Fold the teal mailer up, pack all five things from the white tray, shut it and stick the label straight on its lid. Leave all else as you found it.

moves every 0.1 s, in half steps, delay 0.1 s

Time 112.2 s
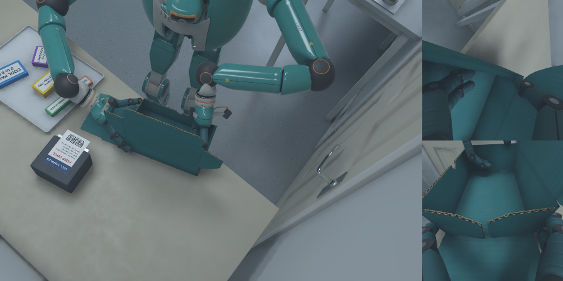C563 R485771389583550476472500404126t500409635i512577643m488576645e415740475 L535763371503580440504440420063t500542645i512463647m488463647e605699402

Rt500518509i500490504m500481506 Lt500494500i500504500m500504500
Rt500515508i500493503m500484505 Lt500493500i500505500
Rt500509505i500496502m500490504 L505514496t500492500
Rt500503502i500498501m500497502
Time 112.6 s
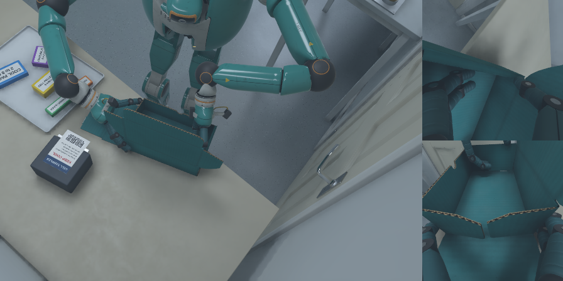C563 R485771389583550476472500404126t500408635i512578643m488576645e415740475 L535764371502579439504439421061t500543645i512465647m488465647e606699402

Rt500499499i500500501m500501499
Rt500498498i500501500m500501499
Rt500496497i500503500m500504498
Rt500490491i500513492m500516489
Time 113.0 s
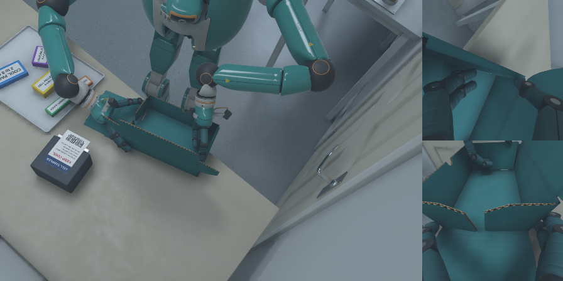C563 R485772390583550477473501404126t500407633i512578643m488576645e415740475 L535764370503579439504439421060t500543645i512467647m488466647e606699402

Rt500492493i500517489m500516489 Lt500494500i500501500
Rt500497497i500513491m500513491 Lt500495501i500499500m500499500
Rt500502502 Lt500496501m500498500
Rt500505505i500502499 Lt500496500
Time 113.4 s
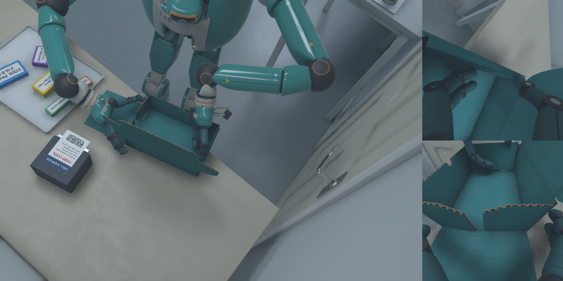C563 R485772390583550477473501404126t500400627i512593634m488592635e415740475 L535764370503579439504439421060t500543645i512467647m488466647e606699402

Rt500505504 Lt500495500m500499500
Ri500499500 Lt500491500i500502500m500502500
Ri500499500e496492500 Lt500491500
R500500500t500501501
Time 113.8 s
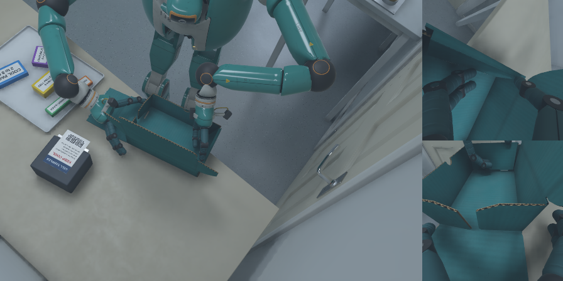C563 R485772390583550477473501404126t500405631i512594634m488593634e414739475 L535764370503579439504439421061t500544645i512466647m488465647e606699402

R501498503
R501498503
R502498501 Lt500493500
Lt500494500i500500499m500499500
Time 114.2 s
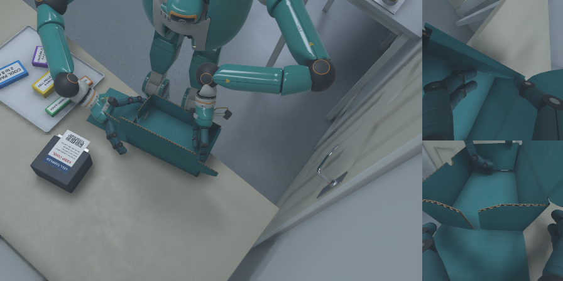C563 R485771390583550477472501404126t500406632i512593634m488593634e413739475 L535764370503579439504439421059t500543645i512467647m488467647e606699402

Lt500495500i500499500
R501498498 Lm500498500
R504498500
R505498499500502500500 Lt500494500
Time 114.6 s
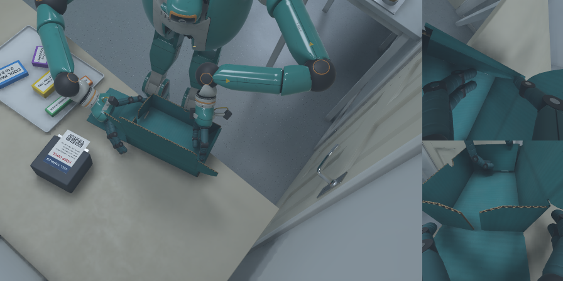C563 R485771390583550477473501404126t500406632i512593634m488593634e413739475 L535764370503579439504439421061t500544645i512466646m488465647e606699402

R505498499 Lt500493500i500501500m500501500
R505498499 Lt500492500i500502500m500502500
R505498499
R505498499500502500500
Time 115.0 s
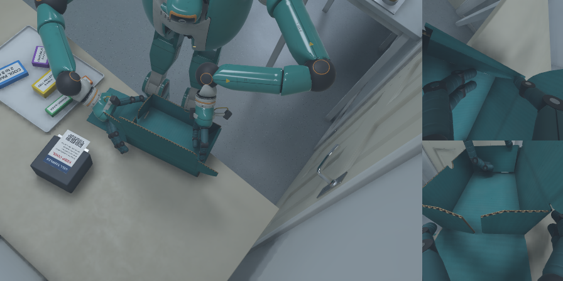C563 R486770390583550476472501404126t500406632i512593634m488593634e413739475 L535764370503579439504439421060t500543645i512467646m488466647e606699402

R505498499
Lt500493500i500501500
Li500500499m500499500
Lt500494500i500499500
Lt500495500m500498500
Rt500495496i500506497m500506497
R495500501t500492493i500509494m500509494 Lt500494500m500500499
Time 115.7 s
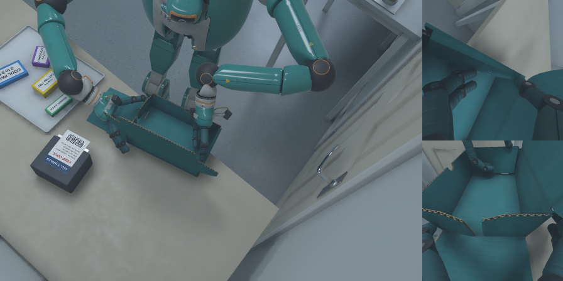C563 R487770390583550475471501404126t500406632i512593634m488593634e413739475 L535764370503579439504439421060t500544645i512467646m488466647e606699402

R490498505i500508495 Lt500492500i500501500
R488498509t500496496 Li500502500m500502500
R491500511500504500500 Lm500501500
R500500516500514500500
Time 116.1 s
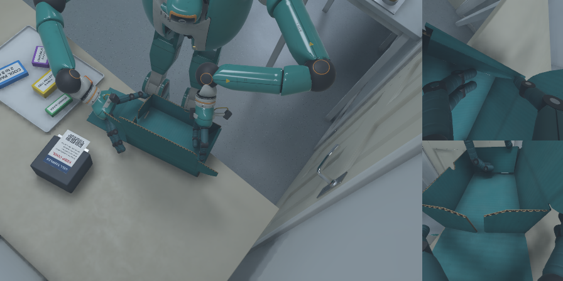C563 R485769392583550475470500405126t500398626i512601629m488600630e411738478 L535764370503579439504439421060t500544645i512467646m488466646e606699402

R505500522500520500500
R509500520500518500500 Li500501500
R509500512500514500500
R512502503498510499500 Lt500493500
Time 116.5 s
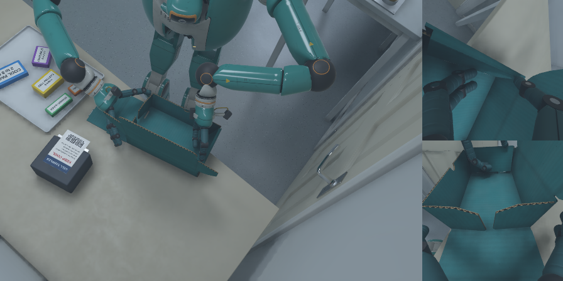C563 R486769396578550464458500409126t500398626i512602629m488600630e407739484 L535764370503579439504439421060t500544645i512467646m488467646e606699402

R516504496 Li500500501m500499500
R519504493500502500500 Li500499500
R517502492
R510502495500502500500 Lt500494500
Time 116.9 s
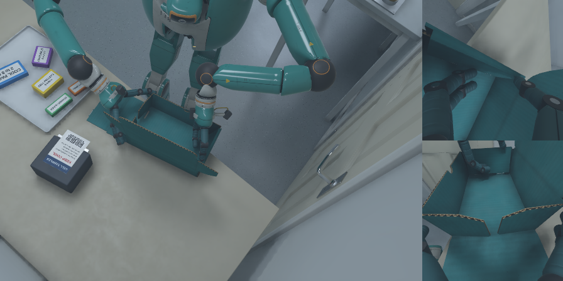C563 R489770395577550461455500411126t500398626i512602629m488600630e408739483 L535764370503579439504439421060t500544645i512467647m488466646e606699402

hold
Lt500493500i500501500
hold
Rt500505505i500494504m500494504 Lt500492500m500501500
R499502497t500512510i500487508m500487508
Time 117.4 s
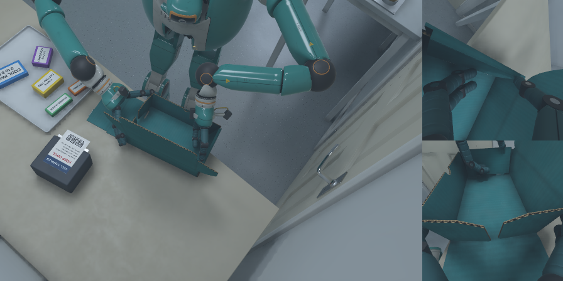C563 R490770395577550460454500411126t500399626i512601629m488599631e408739483 L535764370503579439504439421060t500543645i512467646m488466646e606699402

R500502496t500512510i500487508m500487508
R503500495t500513510i500488508m500489507
Rt500502501i500499500m500501499 Lt500493500
Rt500509505i500494504m500497502 Lm500499500
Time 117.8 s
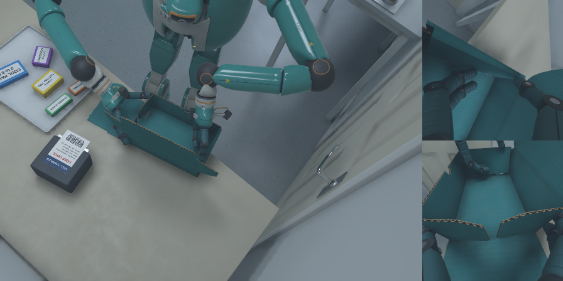C563 R490770395577550460454500411126t500409635i512592636m488587639e408739483 L535764370503579439504439421060t500544645i512467646m488467646e606699402

Rt500516507i500488506m500491504
Rt500517508i500485508m500488506
Rt500520509i500480509m500485506
Rm500485506
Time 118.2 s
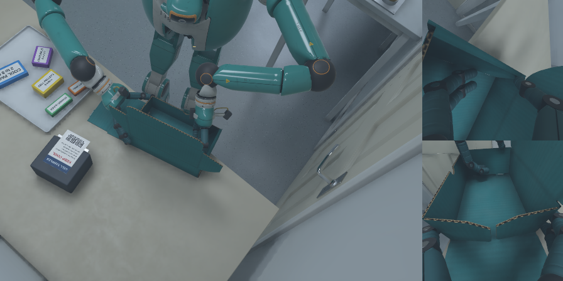C563 R490770395577550460454500411126t500416638i512585639m488584640e408739483 L535764370503579439504439421060t500544645i512467646m488466646e606699402

Ri500486506m500485506
Lt500492500m500501500
Rm500485506
hold
hold
Ri500488505m500484506
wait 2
R502504497m500483506 L502498492503496499500t500493500m500499500
R502506497 L504484486503488499500
R501508498 L506484487500474500500i500499500
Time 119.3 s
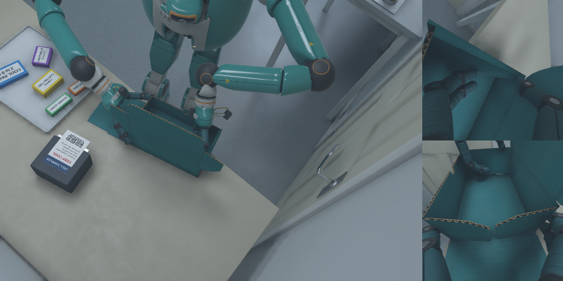C563 R490770394577550460454500411126t500416638i512584639m488583640e408740482 L536763369505580440505439421056t500540646i512467646m488467646e605698402

Rt500516507m500482507 L509490494497460501500t500500499i500495500m500496500
L509502496502452501500t500501500i500494500
L509508496508450502500
L509512496516452508500i500496500
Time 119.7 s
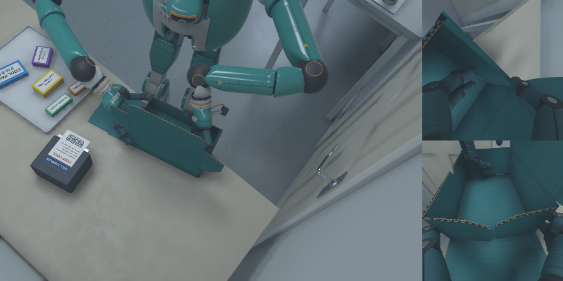C563 R490770394577550460454500411126t500415638i512584639m488582641e409740482 L538761368522580444530440426058t500538645i512463646m488464646e597701399

L512516496523454512500
Rt500515507i500489505m500481507 L513520494527458517500
L513520494527460521500i500499501
L514520497525462525500i500500501
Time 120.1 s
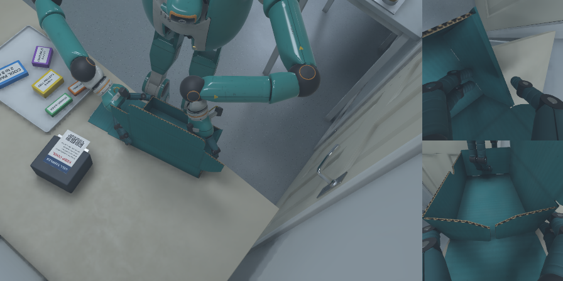C563 R490770394577550460454500411126t500415638i512584639m488582641e409740482 L540765368528590468560457432060t500539645i512460646m488463646e597704400

Rt500516507m500480507 L512520500523464528500i500501501
L513520501521466527500i500502500
L513518501519468526500i500503500
L511514502513472522500
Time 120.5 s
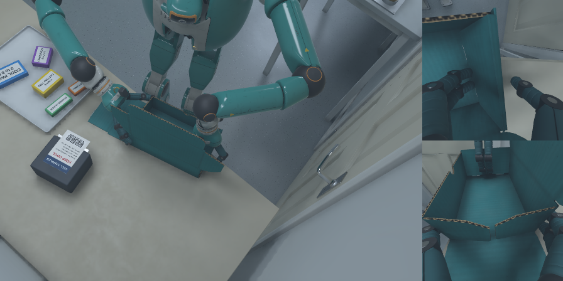C563 R490770394577550460454500411126t500415638i512584639m488582641e409740482 L543769368515598491583482447060t500539645i512460647m488463646e604707402

L510508504508478514500i500503500
Ri500490505m500479508 L505504503503488507500
Lm500500501
L501502498500500500500i500502500
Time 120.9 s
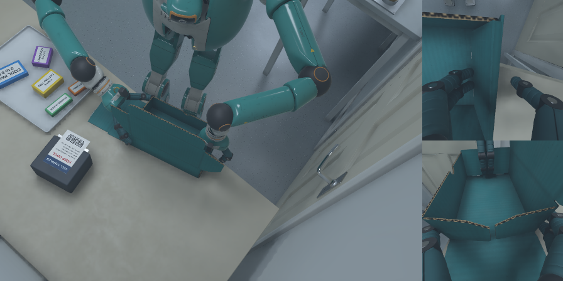C563 R490770394577550460454500411126t500415638i512584639m488582641e409740482 L544771369506600497591493458059t500539645i512462647m488462646e608708404

hold
Rt500515507m500478507 Lt500496500m500504500
L497502501t500495500i500500499m500505500
L495504501t500495500m500501500
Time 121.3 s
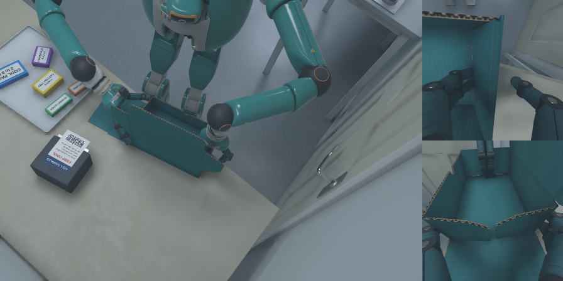C563 R490770394577550459454499411126t500415638i512584640m488582641e408739483 L544771369506600497591493458057t500537645i512463647m488463647e607708404

L493502503t500495500m500499500
L493502503t500495500
Ri500491504m500478507 L493502503t500495500
L495502501t500495500
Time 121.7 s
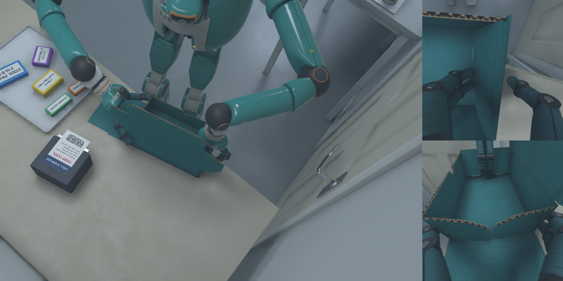C563 R490770394577550459454499411126t500414638i512584640m488581642e408739483 L543771370506600497591493458052t500531646i512463646m488463647e607709403

L495500501t500495500
L493500503t500495500
Rt500515507i500492504m500477508 L493502503t500495500
L495502501t500495500
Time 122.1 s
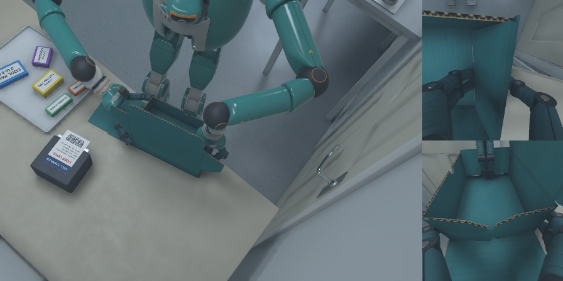C563 R490770394577550459454499411126t500414638i512584640m488581642e408739483 L541771370506600497591493458046t500525646i512462646m488462647e606709403

L495502501499500497500t500495500
Lt500498500
L496500502t500491497i500507500m500507499
Ri500492503m500476507 L497500501500500500500t500483493i500514498m500514497
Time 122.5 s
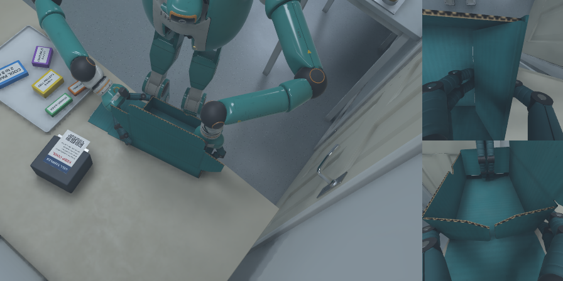C563 R490770394577550459454499411126t500414638i512584640m488581642e408739483 L541772371508600496590492458044t500523646i512462646m488462647e605709403

Lt500476489i500519497m500520496
L497500501502500504500i500514497m500515497
L497498501503500507500t500476490i500511498m500512498
L497498501504502509500t500478491i500507499
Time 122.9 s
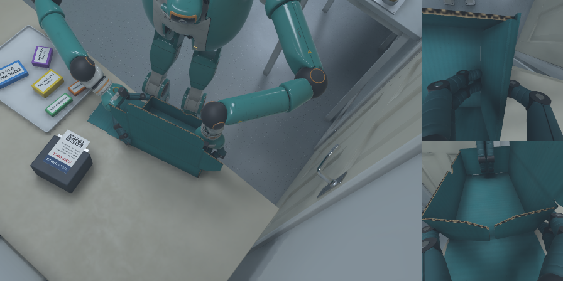C563 R490770394577550459454499411126t500414638i512583640m488581642e408739483 L542772370507600497591493459019t500514643i512478644m488478644e606709403

L497496501504502512500t500479492i500507499m500507499
Rt500515507i500494503m500475508 L497496501505502515500t500481492i500507499m500507499
L497498501507500516500t500481492i500507499m500507499e517496506
L496498500508500514500t500482491i500507498m500507498
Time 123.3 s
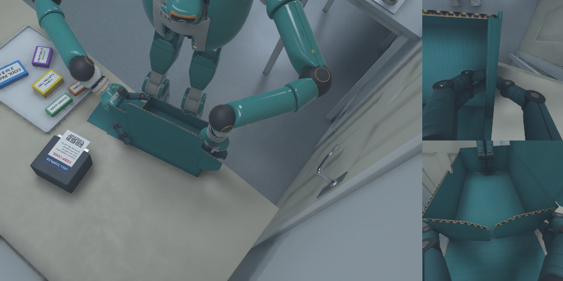C563 R489770394577550460454499411126t500414638i512583639m488581642e408739483 L543771370499600500591501458006t500507642i512484643m488484644e610709405

L493496500506502513500t500482492i500507498m500507498
L493496500504502512500i500508498m500508498
hold
Li500509497m500509497
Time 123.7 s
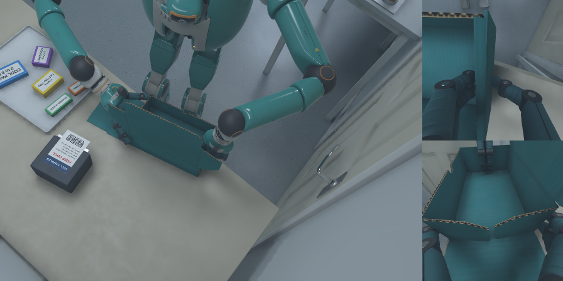C563 R489770394577550459454499411126t500414638i512583639m488581642e408739483 L544771369492600504590509458004t500505643i512484644m488484645e612709406

hold
hold
L495500501498500499500
L497500501497500493500
L498500499496500491500
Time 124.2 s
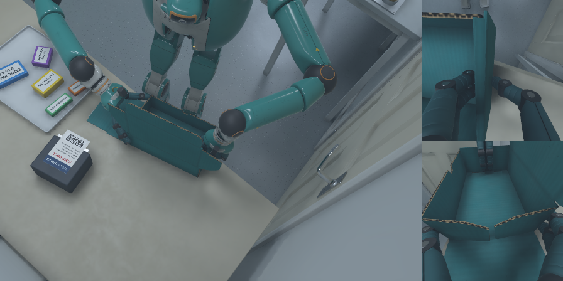C563 R490770394577550459454499411126t500414638i512583639m488581642e408739483 L544771369494600503591507458004t500504643i512484645m488484645e612709405

L501500498496500491500i500510496
L501500498496500495500m500510496
Lt500482491i500512496m500512496
hold
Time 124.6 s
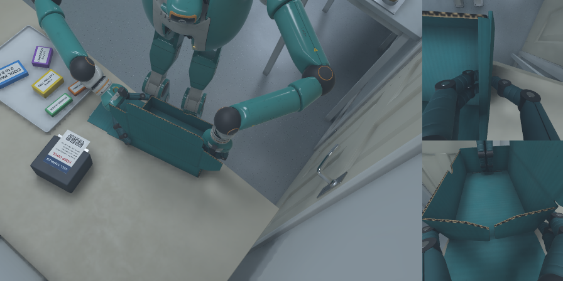C563 R490770394577550459453499411126t500414638i512583639m488581642e408739483 L544771369498600500591502458004t500504643i512483645m488483645e611708405

hold
Lt500500499i500501500m500501500
Lt500510500
Lt500508498i500501500m500501500
Lt500508497
Rt500514507i500495503m500474508 Lt500510500
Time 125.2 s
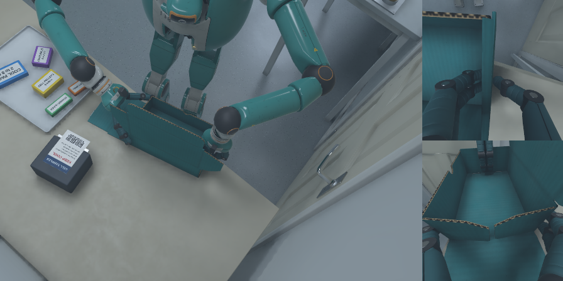C563 R490770394577550459454499411126t500414638i512583640m488581642e408740483 L544771369498600500591502458012t500511643i512483645m488482646e611708405

Lt500506502
Lt500503503
hold
hold
